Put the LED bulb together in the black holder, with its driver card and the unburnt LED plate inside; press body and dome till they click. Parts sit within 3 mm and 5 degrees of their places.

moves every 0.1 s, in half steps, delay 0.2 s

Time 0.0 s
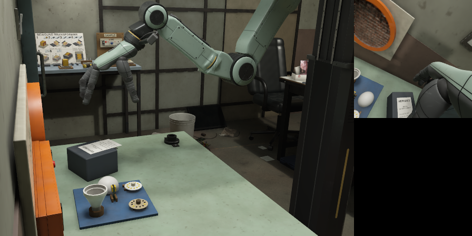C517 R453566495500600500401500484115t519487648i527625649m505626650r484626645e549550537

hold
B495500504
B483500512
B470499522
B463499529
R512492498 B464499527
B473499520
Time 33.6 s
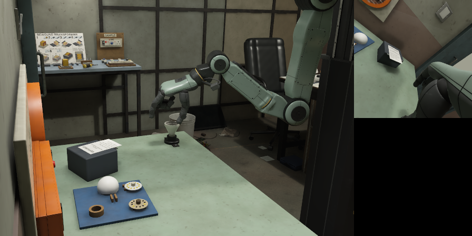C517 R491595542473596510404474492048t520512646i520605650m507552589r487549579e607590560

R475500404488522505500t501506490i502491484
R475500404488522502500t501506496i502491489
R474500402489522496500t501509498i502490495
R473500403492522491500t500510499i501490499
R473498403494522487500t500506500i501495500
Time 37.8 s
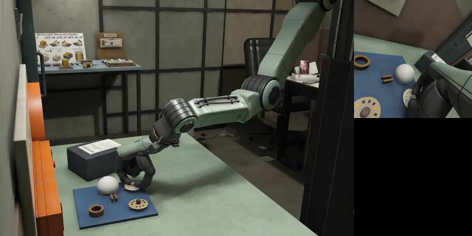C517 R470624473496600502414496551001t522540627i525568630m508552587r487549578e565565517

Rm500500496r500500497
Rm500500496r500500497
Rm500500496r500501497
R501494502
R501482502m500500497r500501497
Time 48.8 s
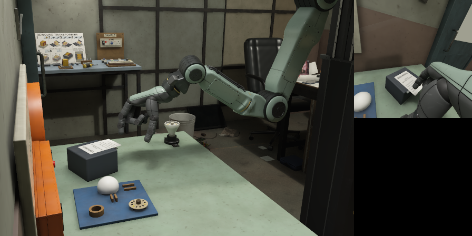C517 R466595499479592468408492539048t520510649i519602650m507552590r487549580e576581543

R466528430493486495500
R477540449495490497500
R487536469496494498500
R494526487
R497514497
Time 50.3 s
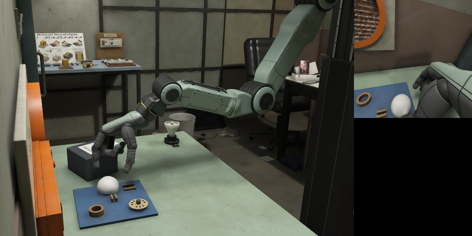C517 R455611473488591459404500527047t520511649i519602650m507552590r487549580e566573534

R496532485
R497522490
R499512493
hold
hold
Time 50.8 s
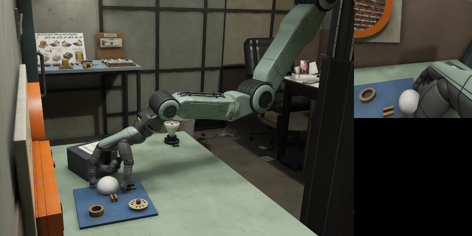C517 R453619469488591459404500527047t520511649i519602650m507552590r487549580e565571531

R501500502
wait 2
Rt500504500i500497500
Rt500505500i500496500
Rt500505500i500496500
Rt500505500i500495500
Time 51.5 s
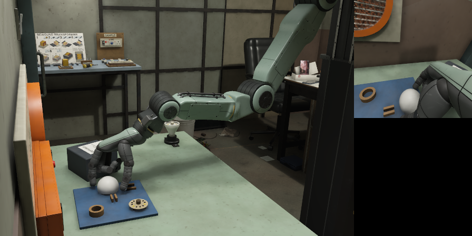C517 R454619469488591459404500527044t520513649i519599650m507552590r487549580e565571532

Rt500504500i500495500
Rt500504500i500495500
Rt500504500i500495500
Rt500504500i500495500
Rt500499500i500499500
Rt501511498i501488498m501500498r500500498
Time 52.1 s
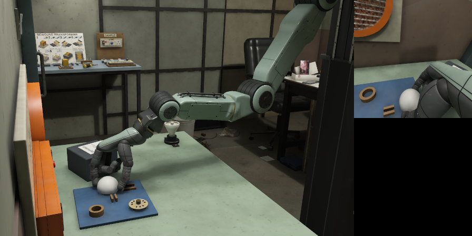C517 R454619469488591459404500527034t520519649i520592650m507552590r487549580e565571532

Rt502525495i503475494m501500496r500500496
Rt503536491i505465490
R500494500m500500496r500500496
R500484500t503535490i505466490m500500496r500500497
R500468500m500500496r500500497
R500452500m500500496r500500497
R500434503t503534491i505466490m500500496r500501497
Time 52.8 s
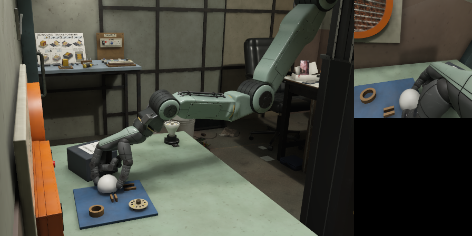C517 R454617469488591459404500527028t520523648i520589650m508552583r487549574e565571531

R501418504
R509418524499498498500m500500497r500501497
R523434553
R533460579500498500500m500501498r500501497
R538484590
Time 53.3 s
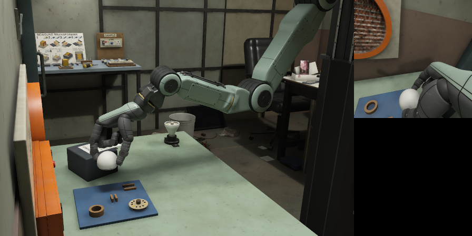C517 R455597472488590459404500527028t520523648i522589650m508552578r487550570e565572534

R540498596502496499500
R541502598i503466490m500501499r500501499
R541502598
R541502598499498498500
R541502598499496498500
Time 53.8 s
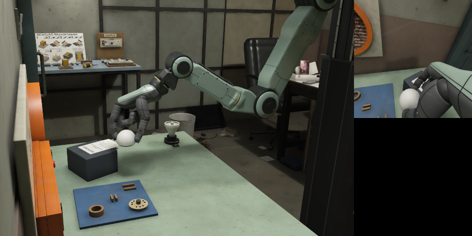C517 R466593498489590459403499525029t520523648i521589650m508554576r487551567e577582547

R541502598502496499500
R540502596
R540502596502498499500
R541502598
R541500598500498500500
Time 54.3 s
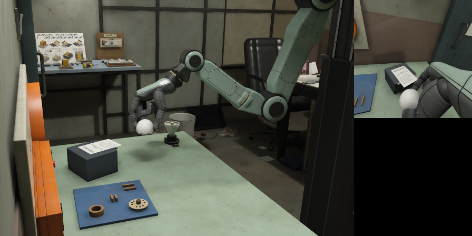C517 R478593524490590458403499523029t520523648i520589650m508554576r487551567e588587558

R541500598500496500500
R540502596
R540502594500498497500
R540500594
R536506585502498499500
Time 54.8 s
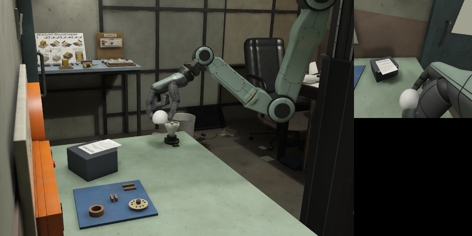C517 R489593551491590458402499520029t520523648i520589650m508554576r487551567e598589565

R527516568
R518524544502498499500
R509526521
R502520506
R500510500
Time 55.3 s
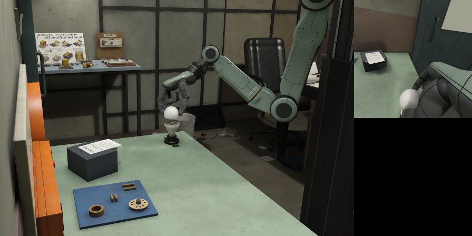C517 R497597569492590458402500518029t520523648i520589650m508554576r487551567e603590567

hold
hold
R500504500
R500510500
R501512502
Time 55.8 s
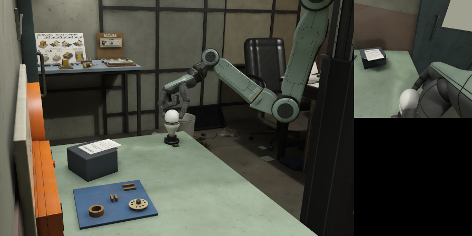C517 R497599569492591458402500518029t520523648i520589650m508554576r487551567e604590567

R501510502
R500510500t505534490
R500510500
R500514500
R501520502
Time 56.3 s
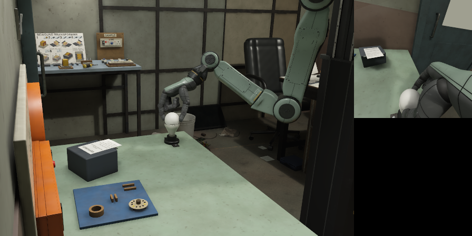C517 R497602570492591458402500518029t521523648i520589650m508554576r487551567e605590566

R503528503
R501536504t501534490
R503536503
R501534502
hold
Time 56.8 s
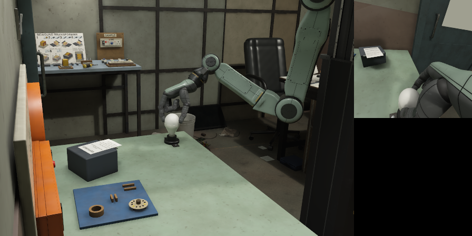C517 R497603570490590458402498518029t525523648i521589649m508554576r487551567e606590566

hold
R500516500t498518497i501482497
R499502498t499500500i500500501
R499502498t500499500i500501500
R500502500
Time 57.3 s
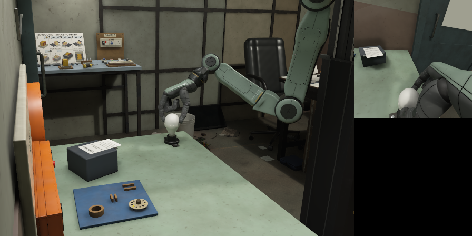C517 R497603570491590458402499518031t524522649i521589650m508554576r487551567e605590566

Rt500501500
Rt500501500i501500500
Rt500497500i500503500m500500501r500500501
Rt497492500i499509500m500499506r500498506
Rt495487500i498515500m500498509r500497508
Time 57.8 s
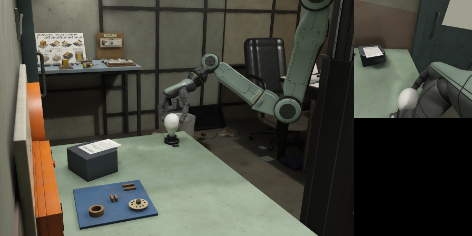C517 R497603570492591458402500519035t525519649i522592650m508554576r487551567e605590566

Rt495487500i498514500m500498509r500497508
R500490500t497490500i499511500m500500507r500499506
R500480500t499493500i500506500m500501505r500500505
R500466500
R503452503
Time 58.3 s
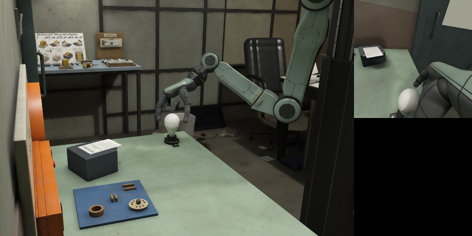C517 R497601570492591458402500519059t520503649i519610650m508552588r487548578e604590566

R512438508
R525432515
R540436524t500501500
R547444529
R546456527
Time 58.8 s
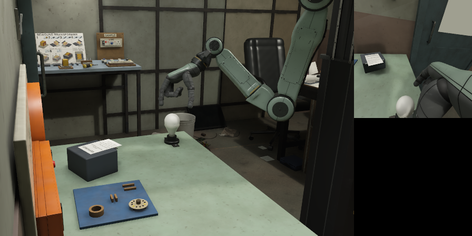C517 R502585573491591459402499519062t520501649i520611650m508553589r487548580e599589569

R538466521
R525476515
R516486510
R508494506
Ri500499500
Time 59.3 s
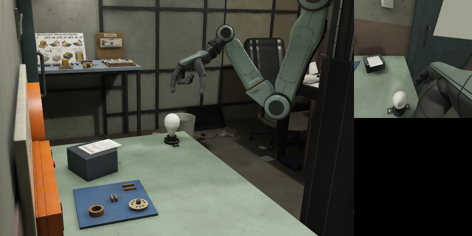C517 R511576579492591459402499519062t520502649i520611650m508553589r487548580e598589572

R500500500
hold
hold
hold
hold
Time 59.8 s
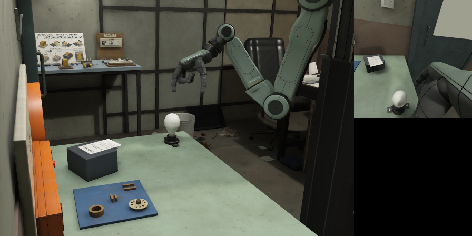C517 R512576579492591458402500518061t520502649i520610650m508553589r487548580e598589573

hold
hold
hold
hold
hold
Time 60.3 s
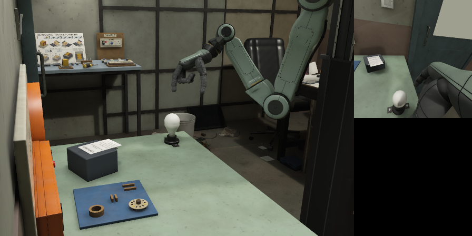C517 R512576579492591458402500518061t520502649i520610650m508553589r487548580e598589573

done
